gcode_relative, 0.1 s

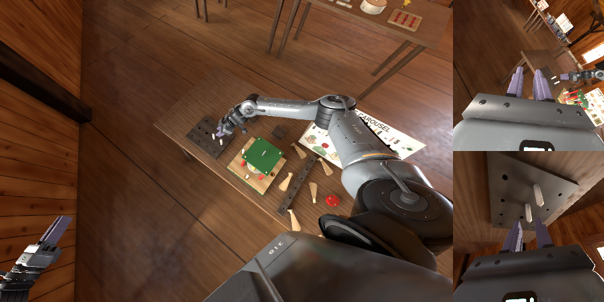R 567 -235 114, 33 37 -87, -73 68 0, 30. L 495 442 309, 73 -61 -31, -44 -76 47, 24. Base. Head -35 69. Camera 206 -32 873, 30 -21 -93, -57 -82 0

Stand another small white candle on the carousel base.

T1 G91 G1 X1.2 Y1.7 Z-3.6 A-0.1 B-0.2 C0.0 S29.5
